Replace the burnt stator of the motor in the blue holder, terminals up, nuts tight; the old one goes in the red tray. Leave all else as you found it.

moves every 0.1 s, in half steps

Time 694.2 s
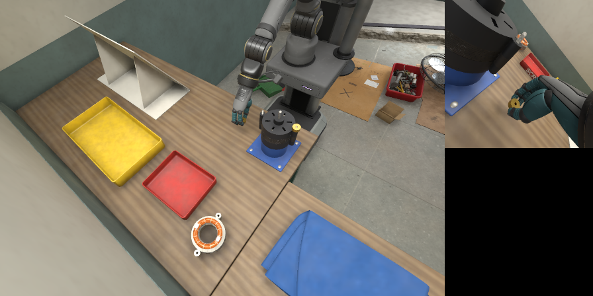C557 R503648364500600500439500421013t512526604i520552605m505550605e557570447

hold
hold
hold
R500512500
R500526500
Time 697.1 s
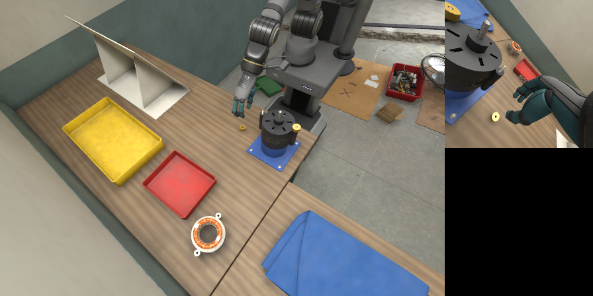C557 R506630362500600500438500422028t513519604i520559605m505560605e560568450

R532370472
R556398453
R576430433
R595464417
R603486410
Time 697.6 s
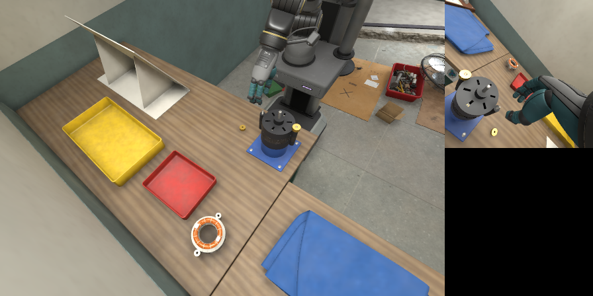C557 R518610352500600500438500422028t513519604i520559605m505560605e562569446

R604500409
R600512414
R572542438497500499500
R539570465
R512576488
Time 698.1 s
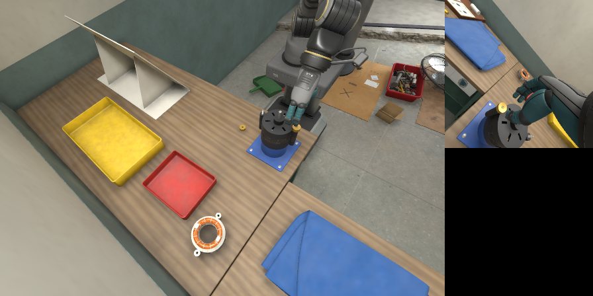C557 R537615336500600500438500422028t513519604i520559605m505560605e565574435

R501560497
R500534500
hold
R498504501
hold
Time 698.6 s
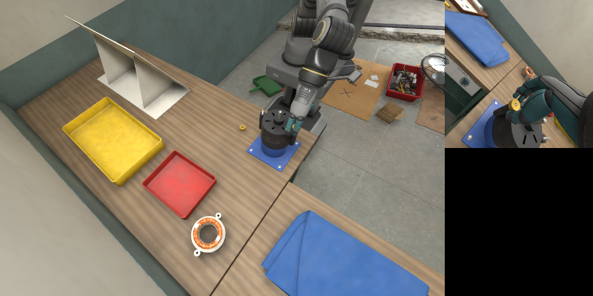C557 R538623335500600499438500422028t513519604i520559605m505560605e565574435

hold
hold
hold
R498498501
R497496502
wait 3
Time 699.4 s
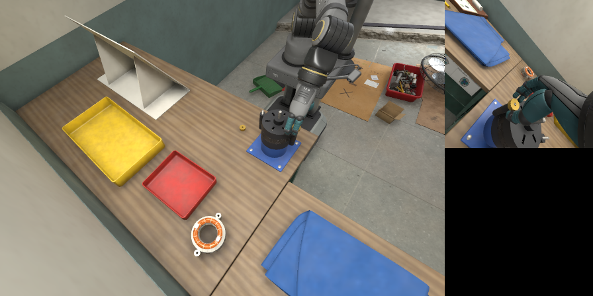C557 R537623336500600500438500422028t513519604i520559605m505560605e565574435

R510500513
R522502522
R541502510
R543500486
R514500457502500499500i499496499
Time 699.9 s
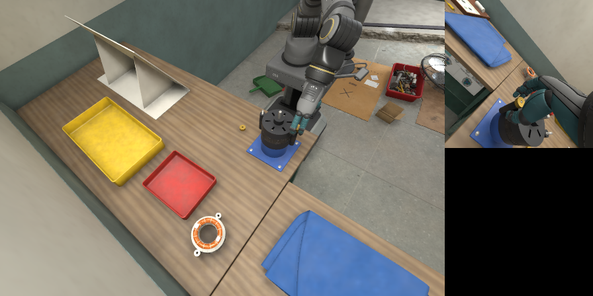C557 R543623336500600499438499422032t513519604i520560606m505567607e567573437

R473500444m501490498
R443500467m500494499
R444502501m500499500
R453498526
R455498538
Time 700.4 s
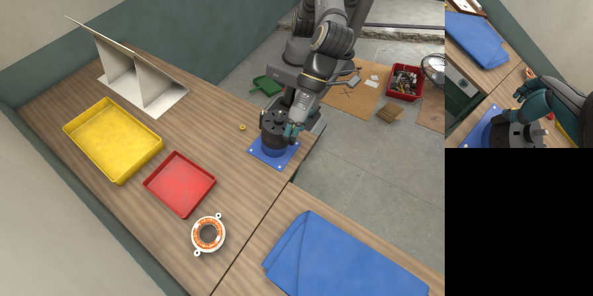C557 R536623332501600500438500422031t522515605i520559605m505559605e564577431

R478498557t494502500
R510498571t489507499
R543498544t492508499
R553498503t497503499
R553500468t500501500
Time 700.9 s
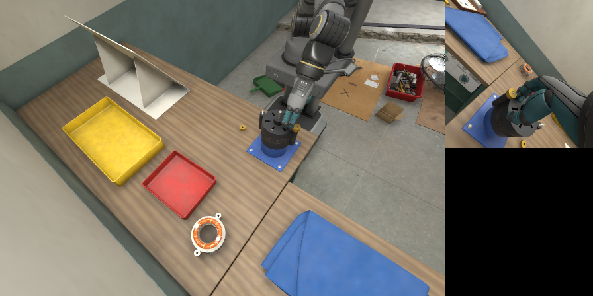C557 R537623341500600500437499423029t511520604i518564606m505559605e566571440

R556500453t502499500
R523502442i501491499
R480502440i500493499
R445500467i500499500m500495499
R444500501
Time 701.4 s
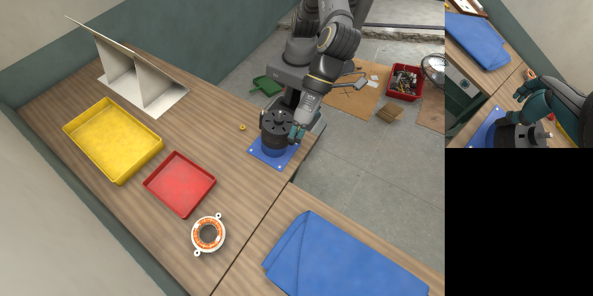C557 R538623330500600500437501422028t514519604i520558605m505559605e565578430

R454496528m500500499
R455498538t497501500m500501500
R478498557t494502500m500501500
R510498571t489507499
R545498543t493507499
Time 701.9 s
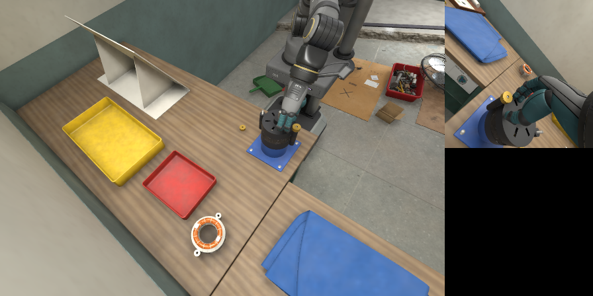C557 R535623340500600499437500422029t513518604i520559605m505560605e564573438

R555498502t498502500
R553500468
R556500453
R523500444i501491499
R478502441i500494499m501493499
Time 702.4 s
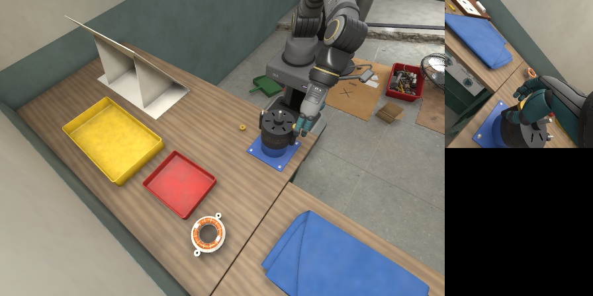C557 R543623334500600500437500422029t512519605i520559605m505562606e567574435

R444500466i500499500m501494499
R443500499m500498500
R453498526
R455498538
R478498560t494502499
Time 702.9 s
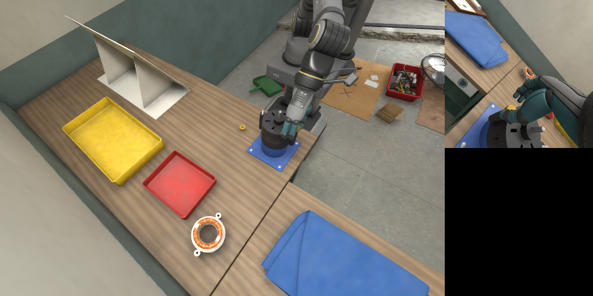C557 R534623334500600500438500422036t521511605i520559605m505559605e564576432

R508498572
R543500544t493508499
R554500500t497502500
R553500468t499500500
R557500454
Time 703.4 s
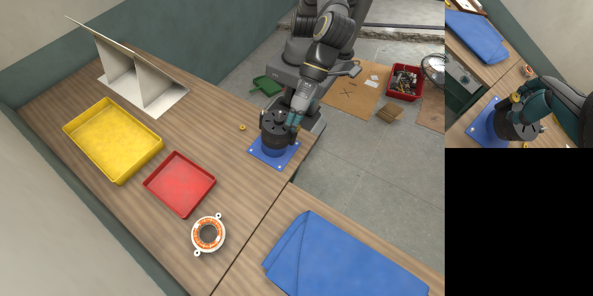C557 R540623338500600500437500423032t512519604i519566606m505562606e566572439

R523500444i501491499
R478500441i500494499
R444500466i500499500m501494498
R444500501m500499499
R453498526
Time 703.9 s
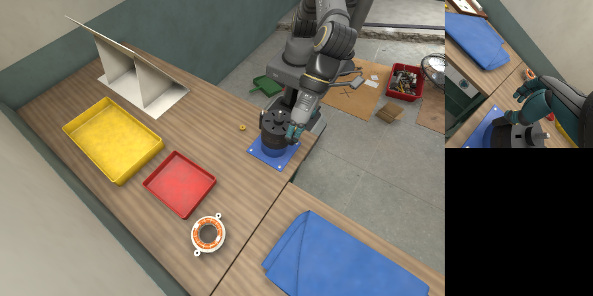C557 R537623331501600500438500422029t518518604i520559605m505559605e564578430

R455498538
R478498557t494502500
R510498571t490508500
R545498543t494508499
R553498503t498502500
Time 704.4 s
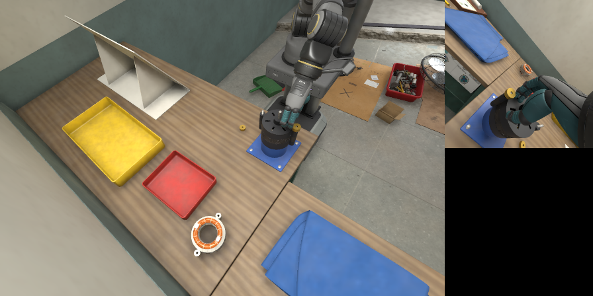C557 R537622341500600499437499422028t512520604i519562606m505559605e565571441

R551500469
R557500454t501499500
R523502444i501491499
R480502440i500493499m501493499
R444500466i500499500
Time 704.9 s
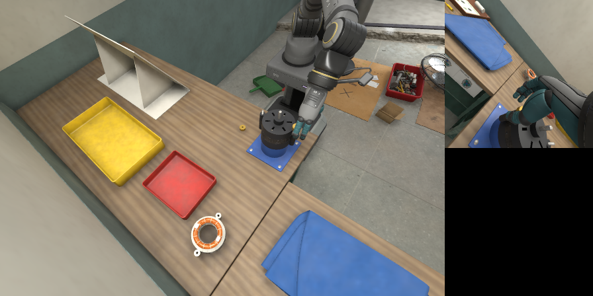C557 R540623331500600500437500422028t512519604i520558605m505560605e566576432

R443500499
R453498526m501500500
R455498538m500501500
R479498559t494502500
R510498571t491508499
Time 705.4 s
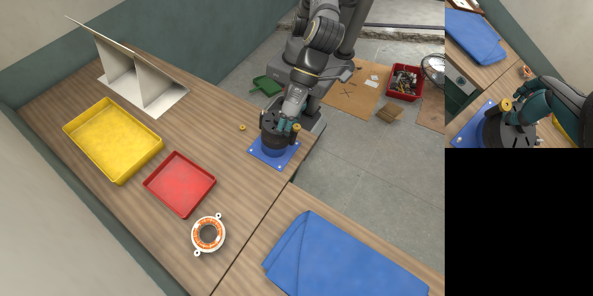C557 R533623337500600500437500422031t515515605i520559605m505560605e563575435

R545498543t494508499
R552498501t498502500
R551500469
R557500454
R523500444i501491499
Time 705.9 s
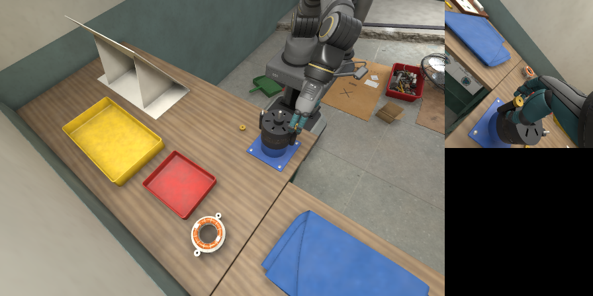C557 R542622336500600500437500422033t512519605i520562606m504567606e566573437

R478500441i501493499m501493499
R444500466i500499500m501494499
R444502501m500498500
R453498526
R453498535
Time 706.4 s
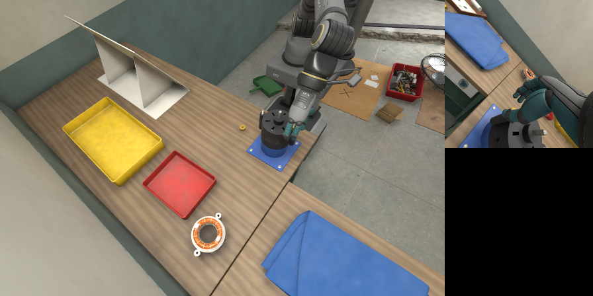C557 R536622332501600500438500422031t522515605i520559605m505559605e564577431

R467500543t494502499
R487500545t491508499
R508500533t493510498
Rt497503500
Rt499500500
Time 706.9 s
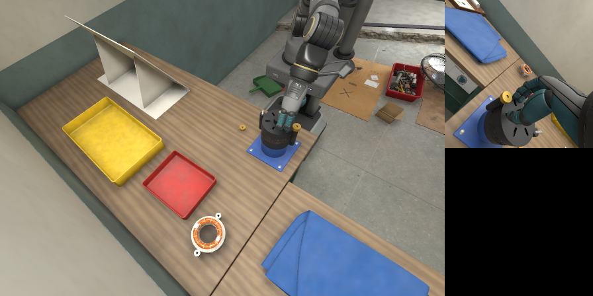C557 R533622339500600500438500422027t511520604i520559605m505559605e564573438

hold
Rt501499500
R502500503
R510500517
R523500526
R535500512
R542500484
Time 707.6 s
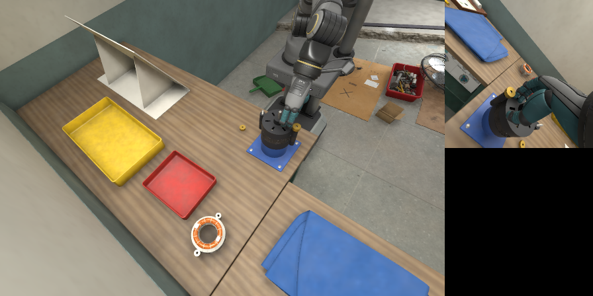C557 R536622342500600500438500422028t512519604i520560606m505559605e565571441

R550500463
R557500452
R524500443i502491499
R480500440i501493499
R444500466i500499499
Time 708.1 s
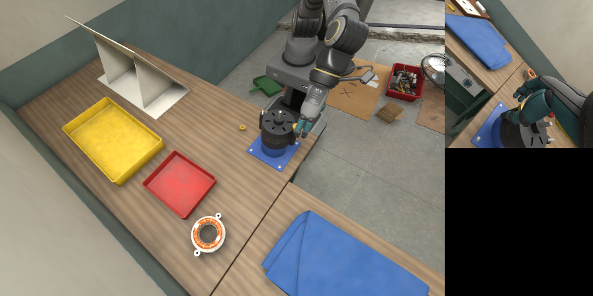C557 R542622332500600500437500422028t512519604i520559605m505560605e566576432

R444500501i500501500
R453498526
R455498538
R478498557t494502500
R508498572
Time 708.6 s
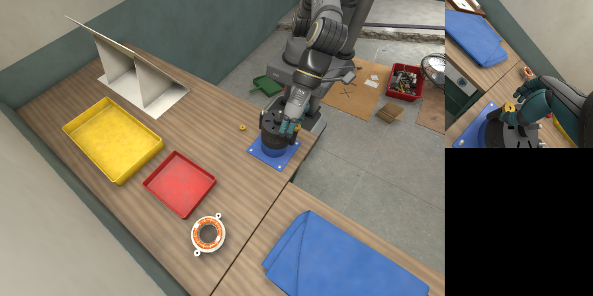C557 R533622335500600500437500422034t517513605i520560605m505559605e563575435

R543498544t494508499
R553498503t498502500
R553500468
R557500452i501496500
R523502444t501500500i501490499
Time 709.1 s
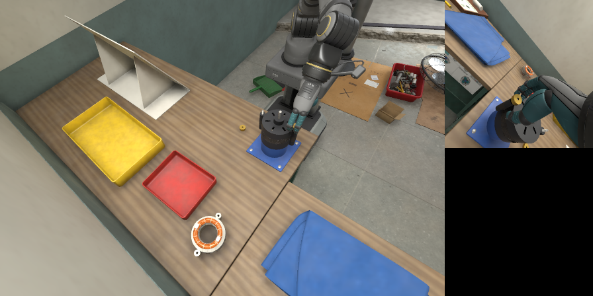C557 R541622337500600500437500422033t512519605i520564606m504566607e566573437

R477502442
R443500467i500499500m501496499
R443500502i500501500
R453498526
R455498538t497500500
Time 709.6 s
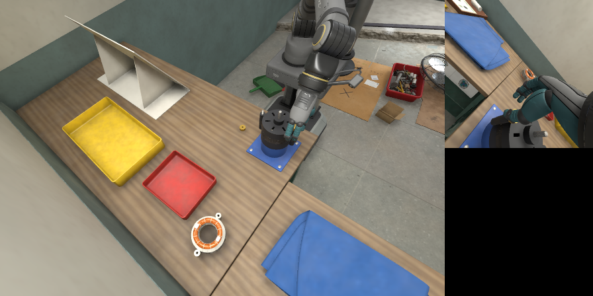C557 R536622331501600500438500422029t520517605i520559605m506559605e563577431

R478500557t494501500m500501500
R512498570t493508499
R546500542t496506499
R553498503t498502499
R553500468
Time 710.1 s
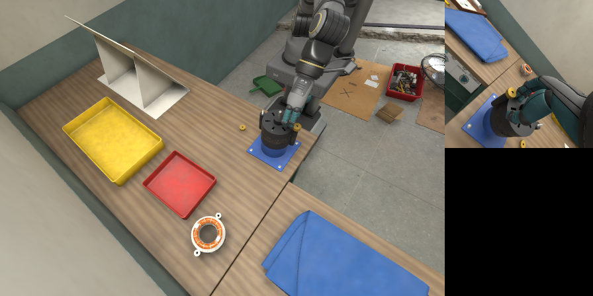C557 R537622341500600500437499422030t512519604i519563606m506560605e566571440

R556500453
R521502445i501490499e488534449
R475502443m500492499
R441500468i500499500
R444500501
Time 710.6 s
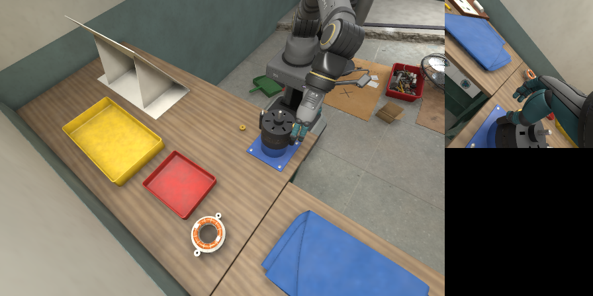C557 R539622330500600500437500422027t512519604i520558605m506560605e563578430

R453498526t500500501
R453498535i500501500
R466500541
R491500543t494510499
R512500532t498506499
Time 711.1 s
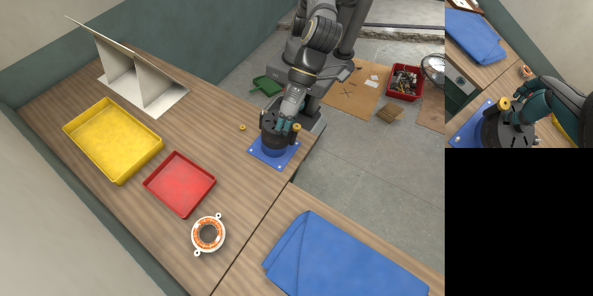C557 R532622337500600500437500422029t513518605i520560605m506559605e562574436

Rt500502499
Rt501500500
hold
hold
R511500491
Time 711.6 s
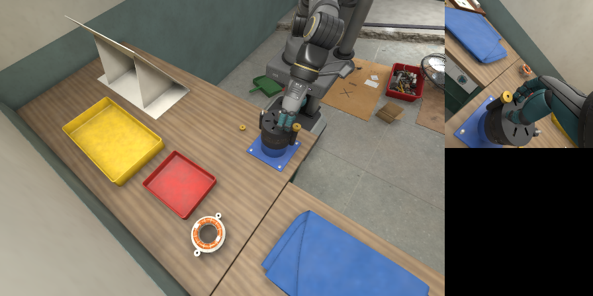C557 R533622339500600500438500422028t513519605i520560605m506559605e563573438

R522500482
R526500477
R519500484
R508500490
hold
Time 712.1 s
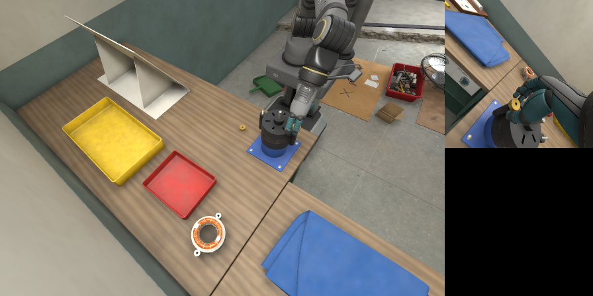C557 R538622335500600500438500422028t513519605i520560605m506559605e563574436

hold
Rt500503500i500498500m500497500
Rt500505500i500495500m500495500
Rt500505500m500495500
Rt500505500i500495500m500495500
Rt499500500i500495500m500495500
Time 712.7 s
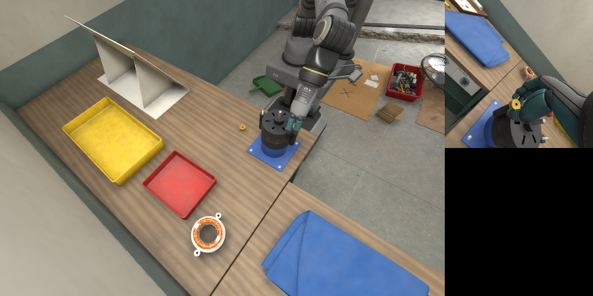C557 R538622335500600500438500422018t513523605i520555605m505554605e563574435

Rt500499500i500495500m500495500
Ri500495500m500500499
hold
Rt500509498i499498499m500496498
Rt501514496i499496498m500493498
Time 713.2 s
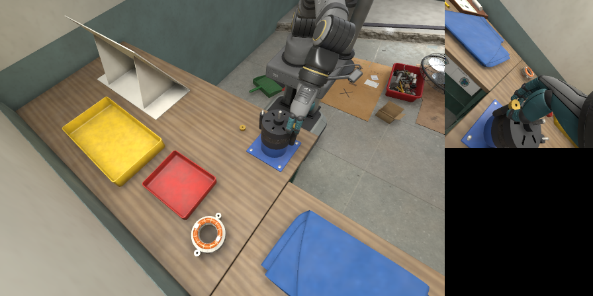C557 R538622335500600500438500422016t513522605i520551606m506552605e563574435

R499498503500498500500t501510498i499498499m500495499
R498498501500484500500t501510498i499496499m499495499
R498498501500468500500t501511497i499495498m499494498
R498498501500456500500i499494498
R498496501500450500500t500512497i499494498
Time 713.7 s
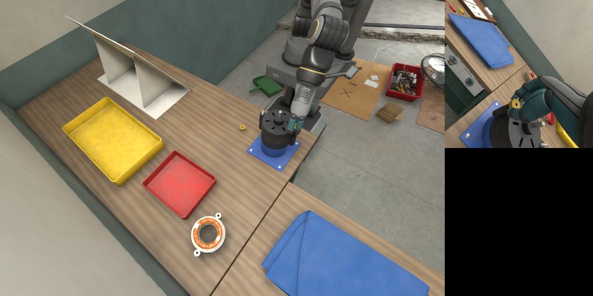C557 R538622335500600500450500414014t513525604i520551605m505551605e562574437

R498494501499450498500m500494497
R498492501499452498500t500512496i499494498m500493497
R498490501499458498500
R498486501500466500500t500514496i499493498
R498476501
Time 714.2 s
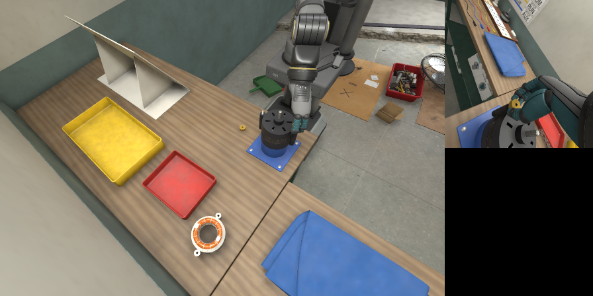C557 R538621335500600500481500402014t513525604i520551605m505551605e556574438

R498468501t500514496
R498460501m500492497
R498456501
R495456503t501515495
R488460507m499492496
